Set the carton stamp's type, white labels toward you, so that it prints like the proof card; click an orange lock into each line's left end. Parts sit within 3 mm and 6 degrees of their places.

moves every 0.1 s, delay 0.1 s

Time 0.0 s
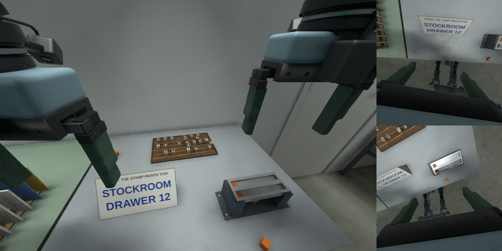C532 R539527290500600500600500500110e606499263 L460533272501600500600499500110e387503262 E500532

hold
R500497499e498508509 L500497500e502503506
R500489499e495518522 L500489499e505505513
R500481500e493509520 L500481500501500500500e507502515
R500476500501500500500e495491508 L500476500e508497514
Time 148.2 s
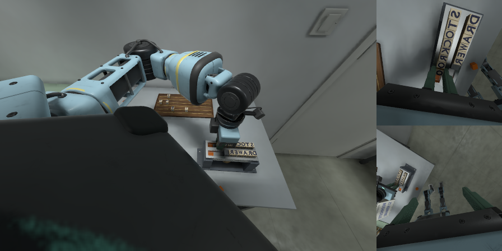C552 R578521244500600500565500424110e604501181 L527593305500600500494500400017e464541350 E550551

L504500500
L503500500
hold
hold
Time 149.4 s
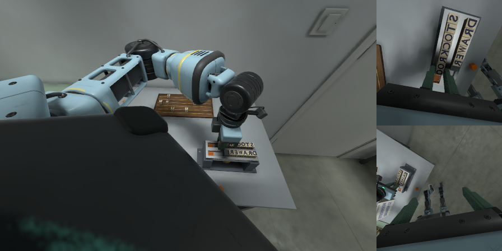C552 R578521244500600500565500424110e604501181 L528592305500600500493500400022e465541350 E550551

L489485521
L481495536
L475505549500499500500
L471511556
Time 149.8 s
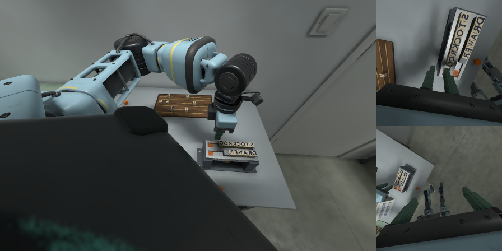C552 R578521244500600500565500424110e604501181 L523586314500600500493500400022e456538351 E550551

L470513558e450501497
L470514558e454500495
L470514558e460502493
L470515558e467502493
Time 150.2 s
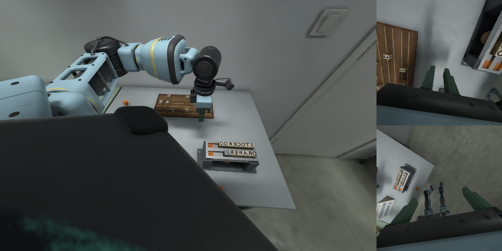C552 R578521244500600500565500424110e604501181 L511592339500600500494500400022e434540350 E550551

L473515553
L478516542
L485515531
L491514519
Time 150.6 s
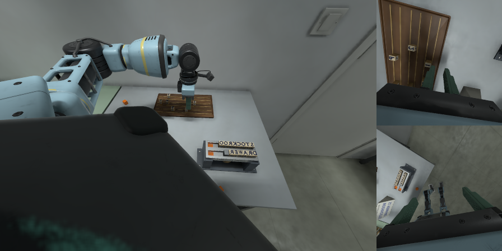C552 R578521244500600500565500424110e604501181 L499598361500600499494499400022e422540347 E550551

L495513509
L498509504
L500506501
hold
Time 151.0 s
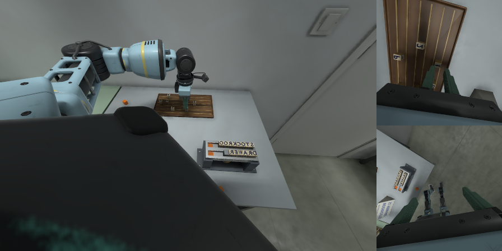C552 R578521244500600500565500424110e604501181 L496603366500600500494500400022e421542347 E550551

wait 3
L500500500
hold
hold
L500507502500499500504
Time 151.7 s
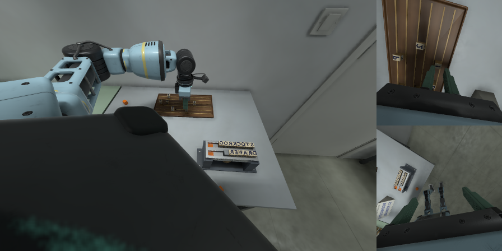C552 R578521244500600500565500424110e604501181 L496604366500600500494500400022e421542347 E550551

L501514504
L501518503
L500516501
L500510500
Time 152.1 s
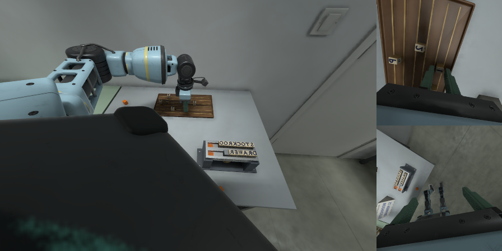C552 R578521244500600500565500424110e604501181 L496610367500600500495500400026e422543347 E550551

hold
hold
hold
L500500500500500500474
hold
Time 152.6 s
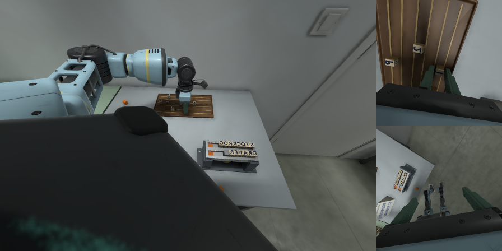C552 R578521244500600500565500424110e604501181 L496612367500600500495500400026e422544347 E550551

hold
hold
L500496500
L500490500
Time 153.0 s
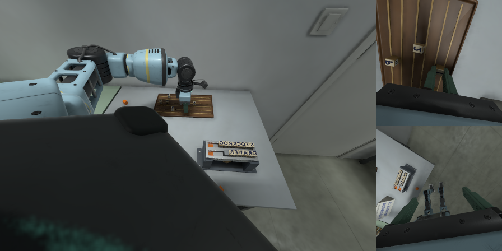C552 R578521244500600500565500424110e604501181 L496611367500600500495500400017e422544347 E550551

L501481498
L502473496
L506470485
L513472468e505491502
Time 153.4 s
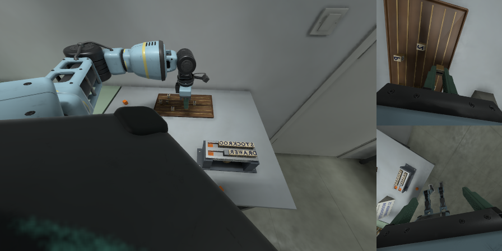C552 R578521244500600500565500424110e604501181 L497602366500600500495500400017e422542347 E550551

L520474453e512493504
L524478444e520494506
L524482441e527496507
L525482439499501500500e534495507
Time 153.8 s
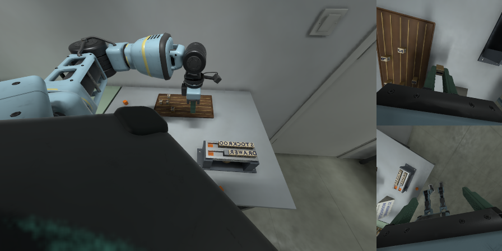C552 R578521244500600500565500424110e604501181 L506592345500600501495501400017e427540349 E550551

L525482439
L526483439
L526486440500500500500
L525488440e558492497
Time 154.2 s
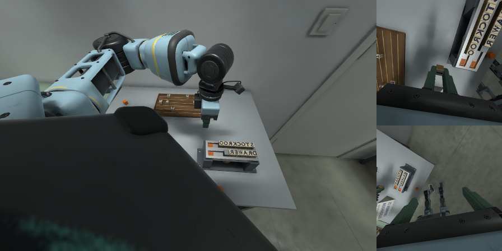C552 R578521244500600500565500424110e604501181 L517584319500600500494500400017e444538351 E550551

L522495448e552493494
L517505460
L510514474
L505516488
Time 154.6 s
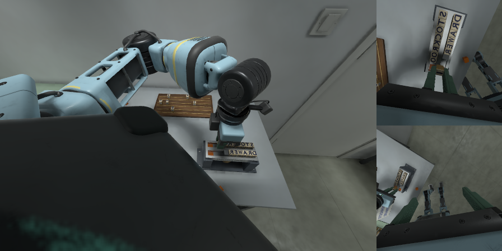C552 R578521244500600500565500424110e604501181 L525584299500600501494501400017e466536350 E550551

L501514498
L500509501
L500505500
L500502500
